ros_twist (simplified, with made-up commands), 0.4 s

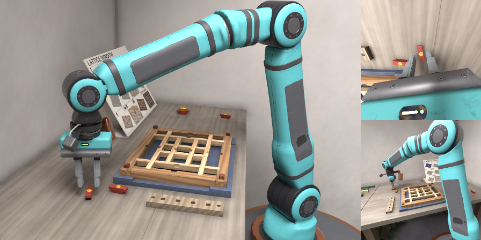R 656 348 842, 0 0 -100, 99 15 0, 28. Camera 398 1089 1264, 5 -95 -32, -100 -7 4

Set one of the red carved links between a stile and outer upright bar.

twist: {linear: {x: 0.000, y: 0.001, z: -0.052}, angular: {x: 0.00, y: 0.00, z: 0.00}}
gripper: {position: 0.028}
